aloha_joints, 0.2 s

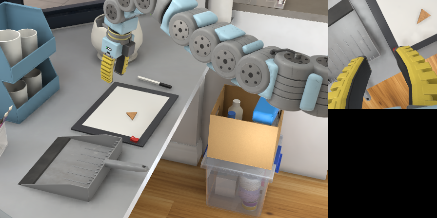R joints -49 33 35 4 -7 -33 -9, 788 -80 1067, 18 -8 -98, -27 -96 3, 39. Torso joints 255. Camera 238 1184 1826, 25 -81 -54, -95 -31 2
[-0.849, 0.568, 0.617, 0.075, -0.130, -0.571, -0.160, 0.42, 0.255]

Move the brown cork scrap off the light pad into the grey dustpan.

[-0.858, 0.567, 0.630, 0.070, -0.124, -0.560, -0.155, 0.41, 0.255]
